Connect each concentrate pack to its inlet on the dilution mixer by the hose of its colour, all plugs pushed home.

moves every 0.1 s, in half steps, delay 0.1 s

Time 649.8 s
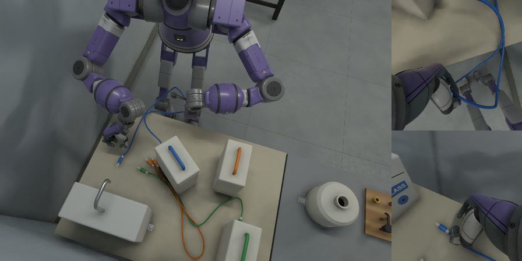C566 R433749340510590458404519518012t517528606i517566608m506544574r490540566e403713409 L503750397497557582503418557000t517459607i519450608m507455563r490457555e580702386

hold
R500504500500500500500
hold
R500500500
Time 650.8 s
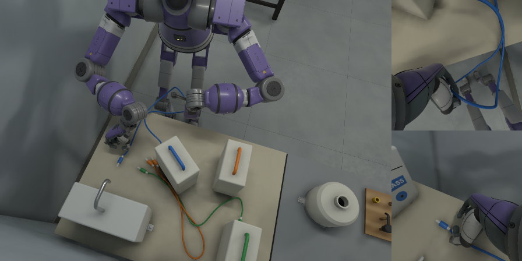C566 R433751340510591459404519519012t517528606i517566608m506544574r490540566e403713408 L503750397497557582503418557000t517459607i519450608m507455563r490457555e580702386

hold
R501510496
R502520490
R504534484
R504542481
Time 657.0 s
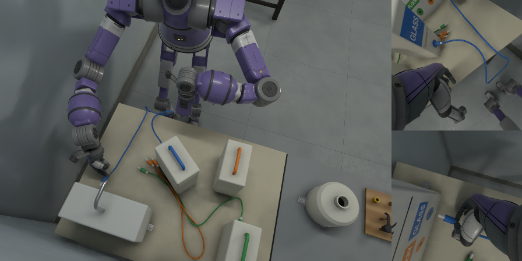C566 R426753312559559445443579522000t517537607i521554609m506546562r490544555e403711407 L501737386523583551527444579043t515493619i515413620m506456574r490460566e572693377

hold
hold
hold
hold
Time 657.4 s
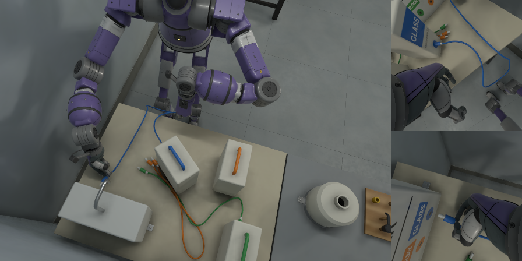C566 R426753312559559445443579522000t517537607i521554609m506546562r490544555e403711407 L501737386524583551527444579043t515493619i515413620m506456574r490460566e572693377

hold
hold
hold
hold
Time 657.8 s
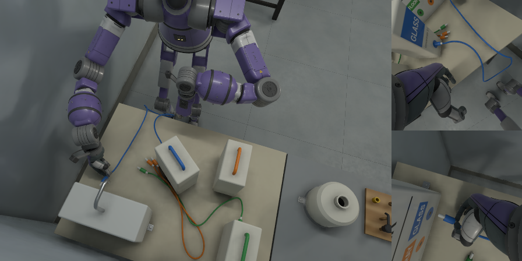C566 R426753312559559445443579522000t517537607i521554609m506546562r490544555e403711407 L501737386524583551527444579043t515493619i515413620m506456574r490460566e572693377

hold
hold
hold
hold
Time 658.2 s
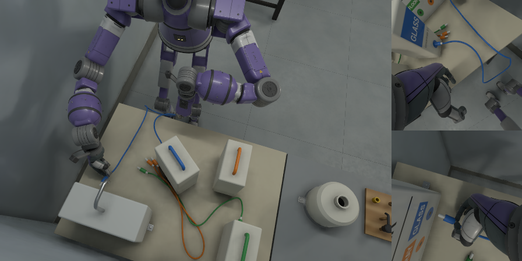C566 R426753312559559445443579522000t517537607i521554609m506546562r490544555e403711407 L501737386524583551527444579043t515493619i515413620m506456574r490460566e572693377

hold
hold
hold
hold
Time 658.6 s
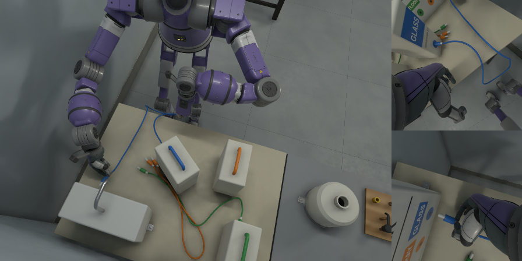C566 R426753312559559445443579522000t517537607i521554609m506546562r490544555e403711407 L501737386524583551527444579043t515493619i515413620m506456574r490460566e572693377

hold
hold
hold
hold
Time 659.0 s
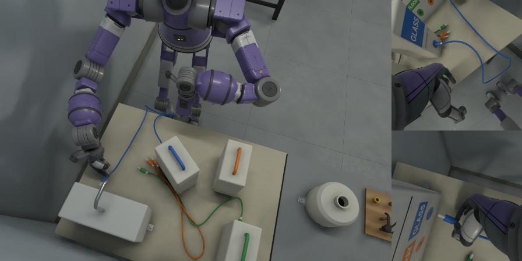C566 R426753312559559445443579522000t517537607i521554609m506546562r490544555e403711407 L501737386524583551527444579043t515493619i515413620m506456574r490460566e572693377

hold
hold
hold
hold
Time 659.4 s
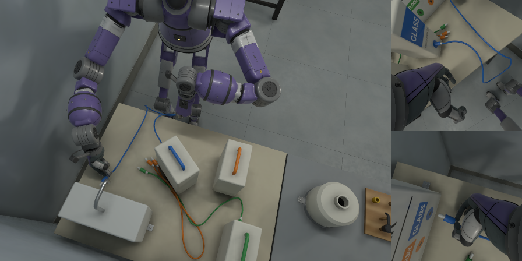C566 R426753312559559445443579522000t517537607i521554609m506546562r490544555e403711407 L501737386524583551527444579043t515493619i515413620m506456574r490460566e572693377

hold
hold
hold
hold
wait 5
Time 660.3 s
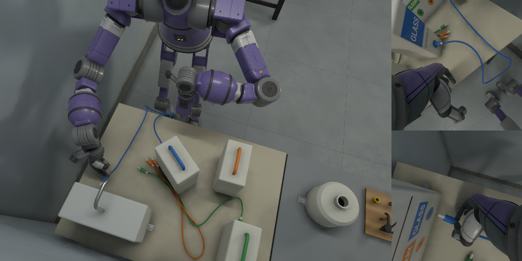C566 R426753312559559445443579522000t517537607i521554609m506546562r490544555e403711407 L501737386524583551527444579043t515493619i515413620m506456574r490460566e572693377

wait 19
Lt501501501i500498502m500500502
Lt501507504i502492505m499497518
Lt501513505i505486505m498481539
Lt499516503i506485502m499449546
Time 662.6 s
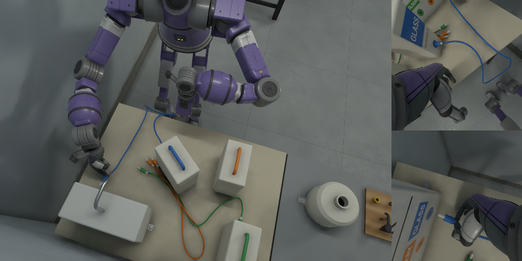C566 R426753312559559445443579522000t517537607i521554609m506546562r490544555e403711407 L501737386524583551527444579055t516500623i517404624m505454593r490460566e572693377

Lt502512501i506491500m501446533
Lt500507499i504495499m502459512
Li502498500m501479501
Li501499500
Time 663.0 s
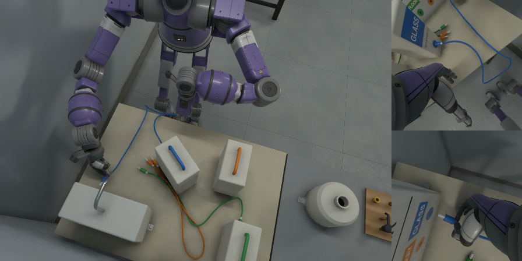C566 R426753312559559445443579522000t517537607i521554609m506546562r490544555e403711407 L501737386524583551527444579096t516512623i523394624m506399626r490460566e572693377

Lm500495500
Lt499500500
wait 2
L498494491496504501500t500496501i500503501m500501500
L494484480492508500500t500488501i500510501m500506499e496476489
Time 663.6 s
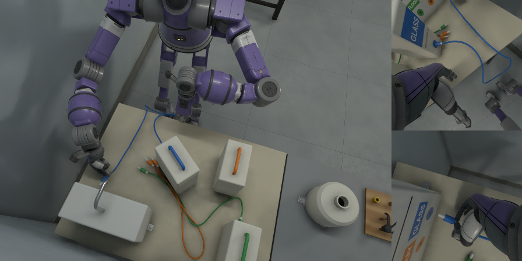C566 R426753312559559445443579522000t517537607i521554609m506546562r490544555e403711407 L501737386524583550528445579096t515512623i524395624m506394626r490460566e572692377

L491470467488512499500t500483501i500515501m500512500e492452482
L488458454484518498500t500486501i500513500m500512500e490444479
L485448441478522499500t500487500i500511500m500513500
L483440432473526500500t500487500i500512500m500512500
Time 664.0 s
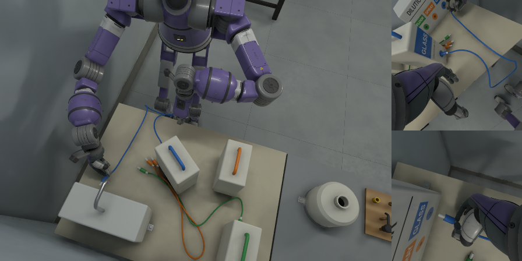C566 R426753312559559445443579522000t517537607i521554609m506546562r490544555e403711407 L499729376530588537537454581070t515494624i524411625m506408625r490460566e569682373

R500498500 L483436430471528500500t500488500i500512500m500512500
L483436430472528498500t500489500i500512500m500512500
L483436430471528500500t500491500i500511500m500512500
L482436428471528500500t500497500i500505500m500511500
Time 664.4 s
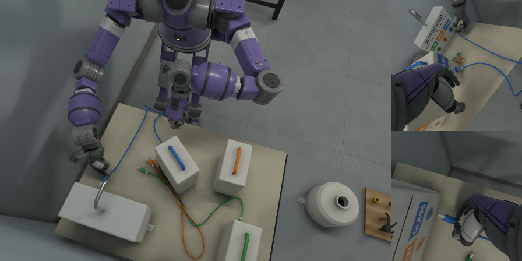C566 R426753312559559445443579522000t517537607i521554609m506546562r490544555e403711407 L495715360535593511553470579040t515480624i524426626m506423625r490460566e566674371

L486438429471528500500t500498500i500504500m500505500e496462499
L486438429471528500500t500502500i500501500m501500500e502462500
L485440431471526500500t501491498i500506499m500503499r500500499
L485442431471528500500t500499500i500501500m500502500r500500501
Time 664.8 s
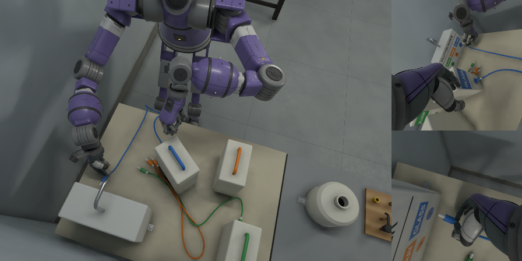C566 R426753312559559445443579522000t517537607i521554609m506546562r490544555e403711407 L492703345535592485568485572034t515478624i524430625m506428625r490460565e566667371

L485442431471528500500t500493499i500504499m500504499r500501500e502492500
Re496494499 L489450434474526498500t501485496i499507498m500508497r500500498
L491466440478522499500t500501500i500498500m500500501r500500501
L495486452482516500500m500498501r500500501
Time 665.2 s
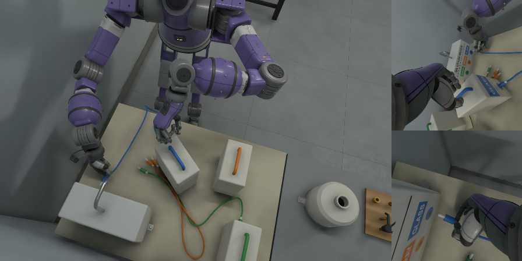C566 R426752312559559445443579522000t517537607i521554609m506546562r490544555e402710407 L489692330531587462581497559016t516466622i523436624m506435623r490460565e566665371

L500512465488510499500
L503522478494506501500
L503526486
L503520495
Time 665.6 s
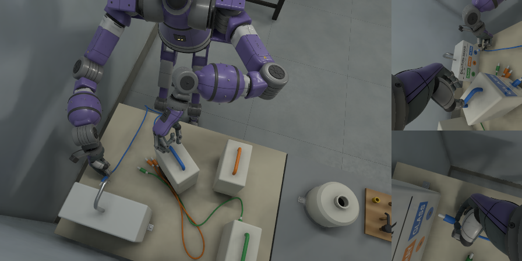C566 R426753312559559445443579522000t517537607i521554609m506546562r490544555e402710407 L489695324529585456583500555030t515476624i524430625m506430625r490460566e568668371

R500500500 L502512498
hold
hold
hold
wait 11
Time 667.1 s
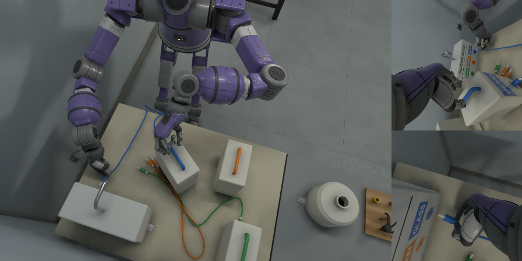C566 R426753312559559445443579522000t517537607i521554609m506546562r490544555e402710407 L490697324529585456583500555031t515476624i524430625m506430625r490460566e568669371

hold
hold
hold
hold
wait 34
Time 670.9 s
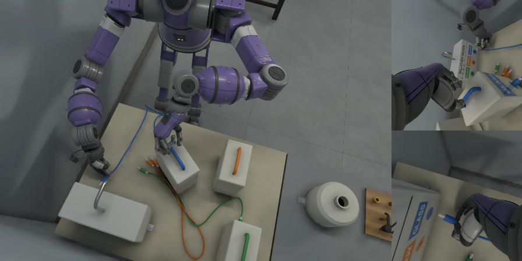C566 R426753312559559445443579522000t517537607i521554609m506546562r490544555e402710407 L490697324529585456583500555031t515476624i524430625m506430625r490460566e568669371

hold
hold
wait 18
R500500502
R501500506 L501500504 B503500500
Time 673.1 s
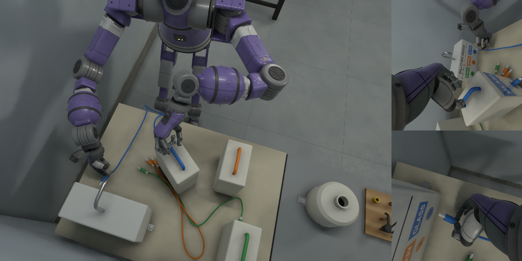C566 R426753312559559445443579522000t517537607i521554609m506546562r490544555e402710407 L490697324529585456583500555031t515476624i524430625m506430625r490460566e568669371

R504500511 L504500511 B506499500
R505502515 L504500517 B509499500
R508502520 L506502520 B511499500
R509500525 L509500525 B514498500
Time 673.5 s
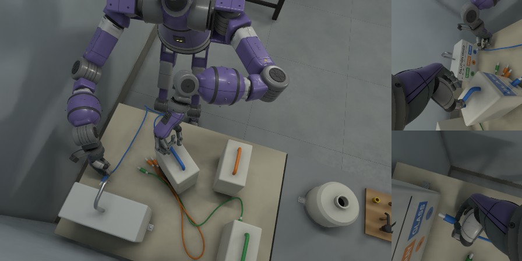C566 R426753312559559445443579522000t517537607i521554609m506546562r490544555e400712407 L490697324529585456583500555031t515476624i524430625m506430625r490460566e569669369

R508500527 L510500527 B515498500
R506500526500500498500 L506500528 B515498500
R507502524 L507502524 B513498500
R507498524 L507500522 B512498500
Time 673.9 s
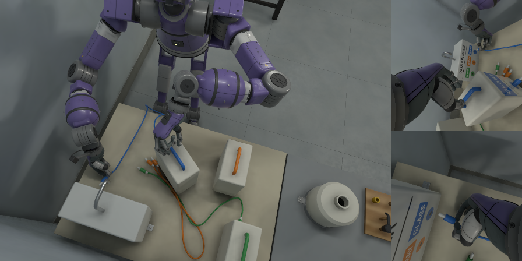C566 R426753311559558445443579523000t517537607i521554609m506546562r490544555e395714405 L490697324529585456583500555031t515476624i524430625m506430625r490460566e569669364

R507498522 L506500520 B510499500
R505500513 L503500513 B507499500
L505500507 B504499500
hold
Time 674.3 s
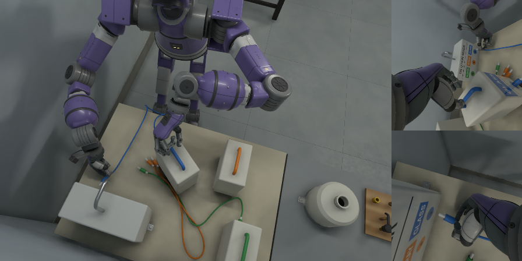C566 R426753311560558445443579523000t517537607i521554609m506546562r490544555e393715404 L490697324529585456583500555031t515476624i524430625m506430625r490460566e569669362

R500500502
hold
hold
hold
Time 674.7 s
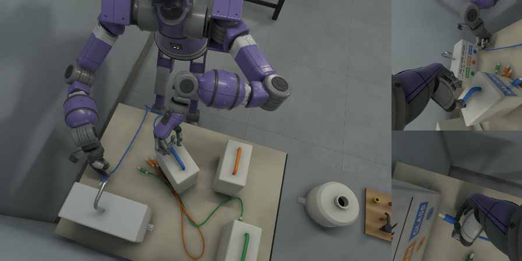C566 R426753312560558445443579522000t517537607i521554609m506546562r490544555e393715404 L490697324529585456583500555031t515476624i524430625m506430625r490460566e570669362

hold
hold
hold
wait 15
R500500498502496498500
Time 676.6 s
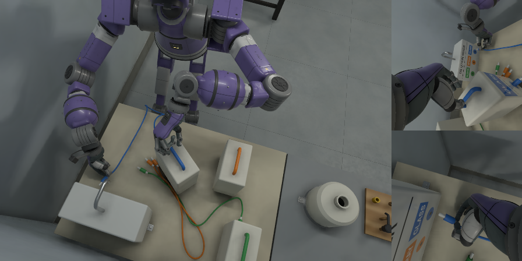C566 R426753312560558445443579523000t517537607i521554609m506546562r490544555e393715404 L490697324529585456583500555031t515476624i524430625m506430625r490460566e569669362

R498498498507492497500
R495498495513486497500
R495498493517482496500
R496496491520480494500
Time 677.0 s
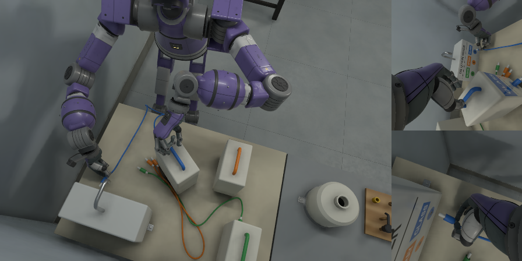C566 R425753311565561455443579524000t517537607i521554609m506546562r490544555e395712400 L489696324529585456583500555031t515476624i524430625m506430625r490460566e569669362

R496496491520480494500
R497498493515484495500
R499498496511488496500
hold
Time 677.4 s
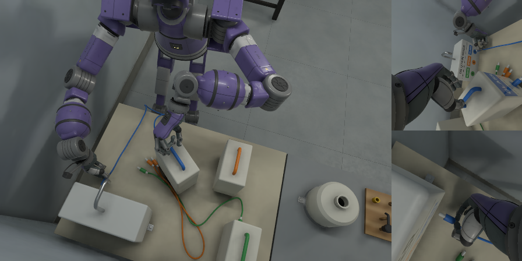C566 R425752310572563471443578526000t517537607i521554609m506546562r490544555e398707393 L490697324529585456583500555031t515476624i524430625m506430625r490460566e569669362

hold
hold
hold
hold
R498502502
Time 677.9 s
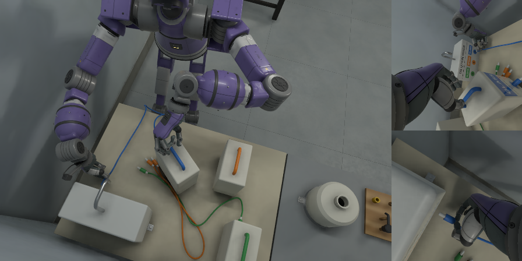C566 R425752310572563472443578526000t517537607i521554609m506546562r490544555e399707392 L489697324529585456583500555031t515476624i524430625m506430625r490460566e569669362

hold
hold
hold
hold
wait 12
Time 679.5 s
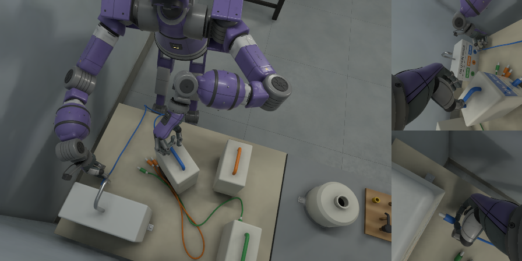C566 R425752310572563471443578526000t517537607i521554609m506546562r490544555e398707393 L490697324529585456583500555031t515476624i524430625m506430625r490460566e569669362

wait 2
R500498500502498498500
R500498500504496499500
R500498498507494497500
R500498498507494497500
R498496498507494497500
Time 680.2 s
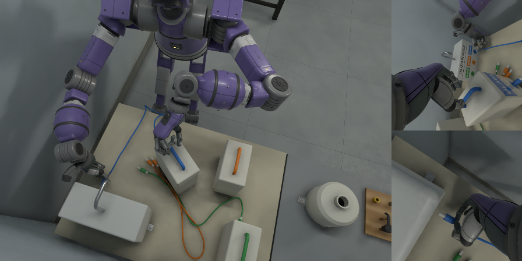C566 R425752310574563476443578527000t517537607i521554609m506546562r490544555e400705390 L490697324529585456583500555031t515476624i524430625m506430625r490460566e569669362

R498498500506496499500
hold
hold
hold
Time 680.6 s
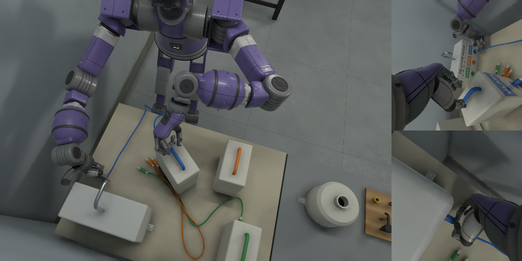C566 R424751310575563480443577528000t517537607i521554609m506546562r490544555e401704389 L489697324529585456583500555031t515476624i524430625m506430625r490460566e569669362

hold
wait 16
R499500496500498500500
R498500491
R497500485
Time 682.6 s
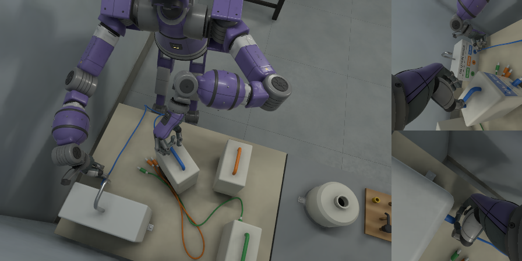C566 R424751310575563480443577528000t517537607i521554609m506546562r490544555e402703388 L489697324529585456583500555031t515476624i524430625m506430625r490460566e569669362

R495500485
R497500487
R498502491
R497500495
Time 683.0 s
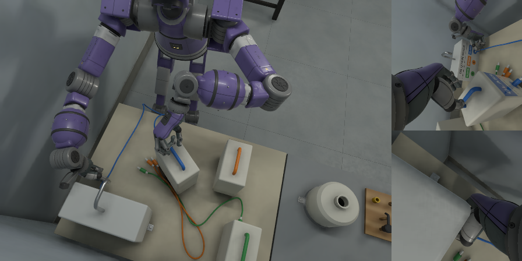C566 R424752307575563480443577528000t517537607i521554609m506546562r490544555e404701385 L490697324529585456583500555031t515476624i524430625m506430625r490460566e569669362

hold
hold
hold
hold
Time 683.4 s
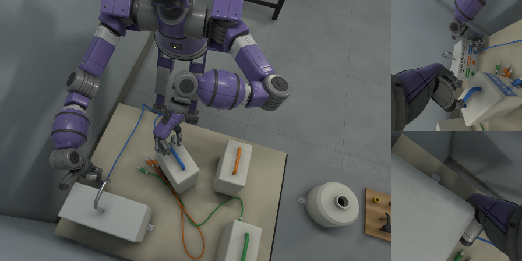C566 R423752307575563480443577528000t517537607i521554609m506546562r490544555e404701385 L490697324529585456583500555031t515476624i524430625m506430625r490460566e569669362

hold
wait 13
R499500496502500498500t502513492i501487491r500499501
R496500491t502514492
R496498489502500498500t503515491i502486490
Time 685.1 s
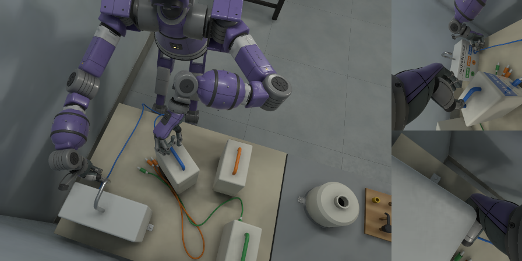C566 R423752306576563481443577529000t516538606i519554609m506546562r490543556e405700384 L490696324529585456583500555031t515476624i524430625m506430625r490460566e569669362

R495498487502498500500t504518489i503483488
R495498487502498500500t505520487i504481485
R497500487502498498500t505522485i505479483
R496500489t506524482i506477480
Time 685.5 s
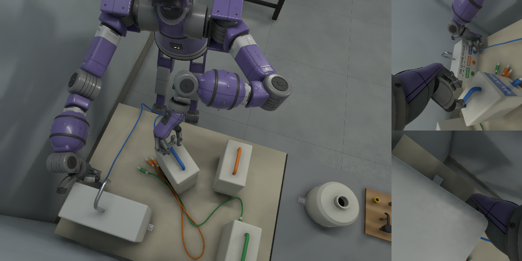C566 R423752305576563483444577530000t515538606i519554609m506546562r490543556e409696381 L490696324529585456583500555031t515476624i524430625m506430625r490460566e569669362

R496498489502500500500t507526480i506475478
hold
hold
Rt508526480
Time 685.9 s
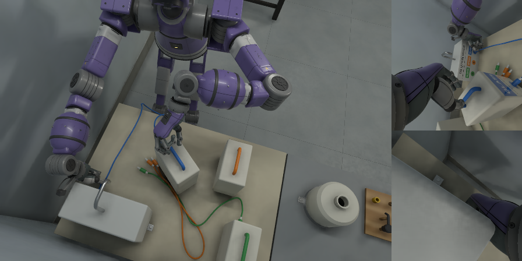C566 R422752304576563484443576531000t514539606i519555609m506546562r490543556e411694379 L490696324529585456583500555031t515476624i524430625m506430625r490460566e569669362

hold
hold
R499498496
R498500500500500500500t506518487i504481485m500499503r500499502
Rt504503496i501497494m500499506r500498506
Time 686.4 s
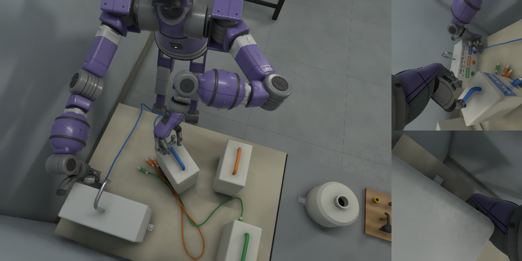C566 R422752305576563483443576531000t514539606i519554609m506545563r490543556e410695380 L490696324529585456583500555031t515476624i524430625m506430625r490460566e569669361

Rt504491500i499510498m500498509r500499507
Rt503488501i498512498m500499505r500500506
Rt503487503i498512500m500500502r500499505
R500498498499500506500t504490502i499505501m500500502
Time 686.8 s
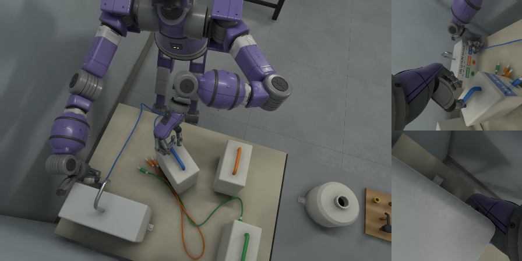C566 R422752304576563483443576531011t516528607i517566607m506544570r490541564e410695379 L490696324529585456583500555031t515476624i524430625m506430625r490460566e569669361

R502500500497502512500t502498500m500500504
R503500503493504521500t500502499i500499500
R503500503490504526500i500499500
R505500503489504530500t499502499
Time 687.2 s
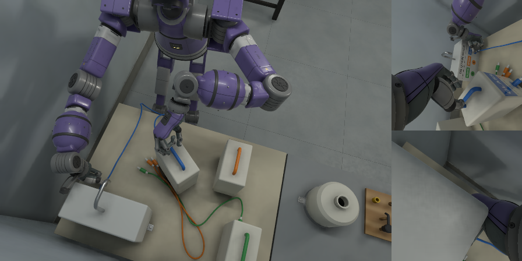C566 R422752304566572479434569529013t518527607i517567608m506544574r490540566e406699383 L489697324529585456583500555031t515476624i524430625m506430625r490460566e569669361

R505500503488504532500
R505500503488504532500
R505500503489504530500
R502500500491504522500e495502505
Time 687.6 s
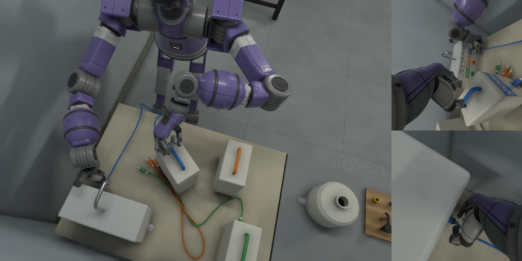C566 R422752305548583471421555526012t517528606i517566608m506544574r490540566e404703386 L490697324529585456583500555031t515476624i524430625m506430625r490460566e569669362

R502500500494504517500
hold
hold
hold
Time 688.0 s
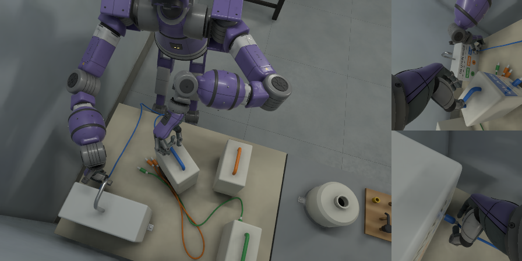C566 R422752305541585468417549526012t517528606i517566608m506544574r490540566e404703386 L490697324529585456583500555031t515476624i524430625m506430625r490460566e569669362

R502504500t500504500i501495500
R502506498
R502506498i501495500
Rt500502500i500495500
Rt500502500i500495500
